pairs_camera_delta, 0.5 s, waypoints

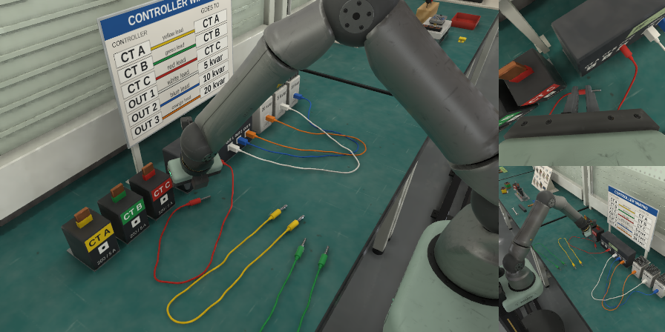R -141 41 925, -22 39 89, 90 -28 34, 13. Base. Camera 684, 0 -78 -62

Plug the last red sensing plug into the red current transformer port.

position x=-3 y=+9 z=+13 rotation rx=-0.5 ry=-2.0 rz=-1.6
